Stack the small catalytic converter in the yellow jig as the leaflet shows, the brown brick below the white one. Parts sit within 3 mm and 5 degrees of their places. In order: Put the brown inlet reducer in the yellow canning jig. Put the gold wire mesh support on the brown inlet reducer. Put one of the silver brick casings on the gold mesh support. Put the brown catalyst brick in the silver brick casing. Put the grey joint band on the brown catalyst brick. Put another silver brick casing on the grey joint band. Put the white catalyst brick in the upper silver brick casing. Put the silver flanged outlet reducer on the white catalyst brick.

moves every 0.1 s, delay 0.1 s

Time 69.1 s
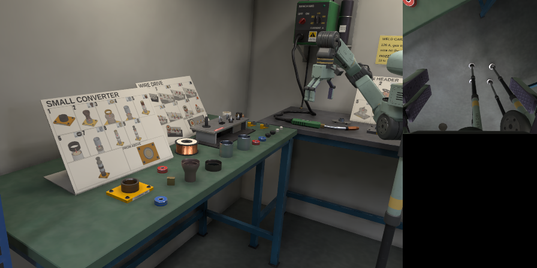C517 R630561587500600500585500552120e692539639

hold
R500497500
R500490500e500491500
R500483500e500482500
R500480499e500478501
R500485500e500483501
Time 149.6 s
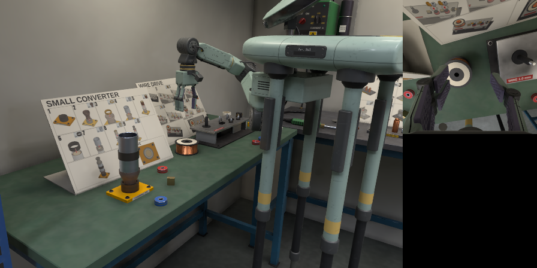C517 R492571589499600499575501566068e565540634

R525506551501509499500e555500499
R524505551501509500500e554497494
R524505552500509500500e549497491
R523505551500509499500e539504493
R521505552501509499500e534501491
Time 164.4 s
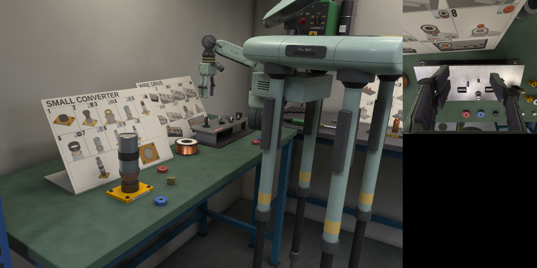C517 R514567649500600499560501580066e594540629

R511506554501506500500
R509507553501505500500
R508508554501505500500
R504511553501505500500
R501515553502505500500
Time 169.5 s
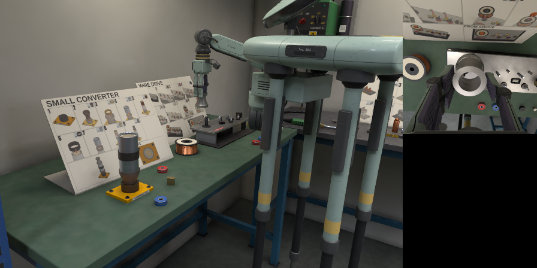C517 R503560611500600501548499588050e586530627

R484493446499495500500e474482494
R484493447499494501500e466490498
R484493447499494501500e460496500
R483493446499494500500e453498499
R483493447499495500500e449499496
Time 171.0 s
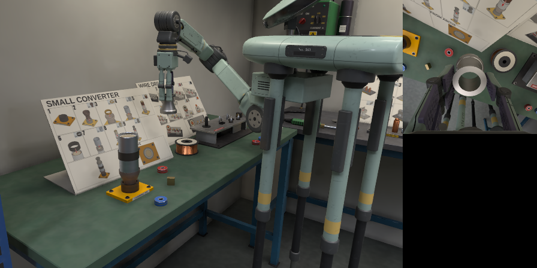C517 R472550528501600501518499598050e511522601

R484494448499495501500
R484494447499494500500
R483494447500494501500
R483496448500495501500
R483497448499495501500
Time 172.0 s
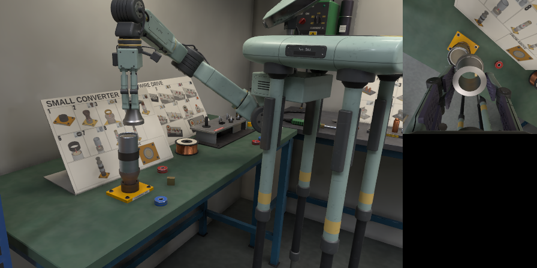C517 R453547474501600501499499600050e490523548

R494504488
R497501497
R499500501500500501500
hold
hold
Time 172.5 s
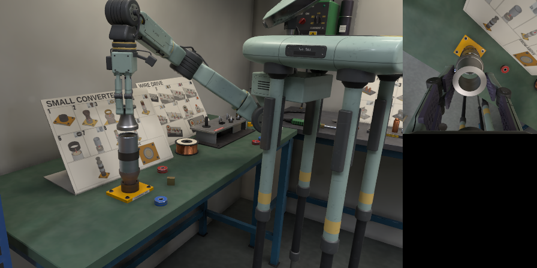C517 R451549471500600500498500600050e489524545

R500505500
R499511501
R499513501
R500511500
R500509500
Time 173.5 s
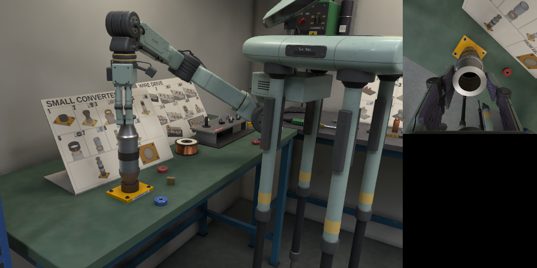C517 R451556471500600500498500600050e488527548

hold
hold
hold
hold
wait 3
R502486500
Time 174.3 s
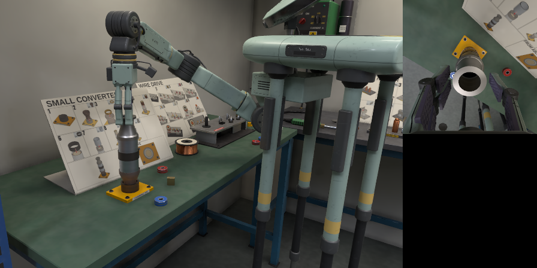C517 R451556471500600500498500600064e488527548

R507474501
R525474502
R543483503500500500540
R553491504500500500540
R553497504501500500540e503496516
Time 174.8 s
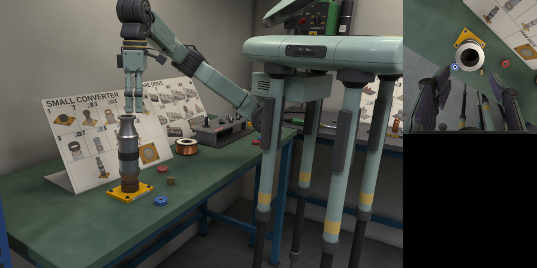C517 R464546472499600500497500600067e492520552

R544500504501500499540e500500510
R531501503500500499540e500501506
R516501502500500499533
R506500500
hold
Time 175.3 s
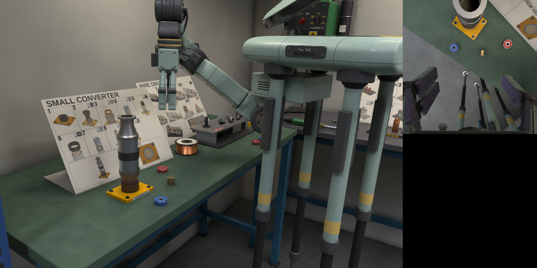C517 R481546472499600500497500600108e492520555

hold
hold
hold
hold
hold
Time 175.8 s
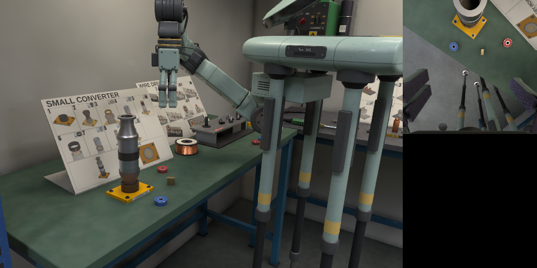C517 R481546472500600500497500600120e492520555

hold
hold
hold
hold
hold
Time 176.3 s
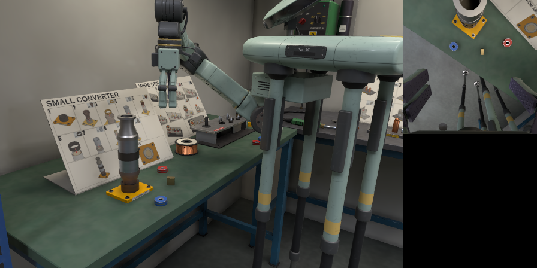C517 R481546472500600500497500600120e492520555

done
